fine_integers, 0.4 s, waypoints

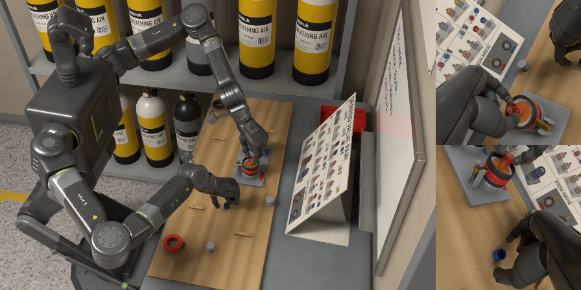R 493 -79 863, 0 0 -100, 81 59 0, 29, tips 15 16 125, 15 76 126, 6 43 74, -10 40 65, -21 39 59. L 549 68 929, 0 0 -100, -81 59 0, 8, tips 15 -30 124, 15 -62 126, 6 -44 72, -10 -41 64, -22 -39 58. Base. Camera 735 -979 2049, -19 68 -70, 97 23 -5
49302,-7915,86347,14266,27967,9,2894,1464,1594,12476,1494,7637,12558,621,4339,7358,-978,4000,6534,-2145,3918,5884,54869,6805,92942,14235,-27989,34,757,1526,-3037,12420,1533,-6233,12551,637,-4355,7159,-1005,-4084,6375,-2172,-3897,5780,0,0,0

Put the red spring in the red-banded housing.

49303,-7850,85227,14264,27960,-3,2030,1474,2176,12378,1494,7037,12558,681,4317,7387,-979,4003,6528,-2152,3922,5882,54868,6788,92083,14228,-27997,34,470,1529,-3220,12383,1545,-6028,12506,631,-4355,7149,-1010,-4097,6377,-2146,-3897,5772,-5,-3,-2
